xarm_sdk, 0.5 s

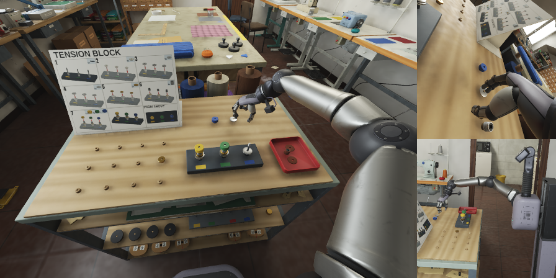R 615 -206 56, 1 1 -100, 61 79 1, 40, tips 13 13 104, 20 65 106, 6 66 105, -8 34 55. Base. Head -7 47. Camera 131 -11 471, 68 -8 -73, -12 -99 0
arm.set_servo_cartesian([614.9, -206.4, 55.7, 179.4, 0.0, 142.3])
arm.set_gripper_position(418)
arm.move_thumb(12.8, 13.5, 104.2)
arm.move_index(20.1, 65.4, 105.6)
arm.move_middle(5.8, 66.0, 105.3)
arm.move_ring(-8.4, 34.1, 55.3)
base.move(0.0, 0.0, 0.0)
head.move(-6.8, 46.9)

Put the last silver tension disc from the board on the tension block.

arm.set_servo_cartesian([653.0, -181.2, 40.5, 179.0, 0.3, 137.8])
arm.move_thumb(12.7, 13.5, 104.1)
arm.move_index(20.1, 65.6, 105.7)
arm.move_middle(5.7, 66.0, 105.3)
arm.move_ring(-8.4, 34.2, 54.7)
base.move(0.2, -0.1, 0.0)
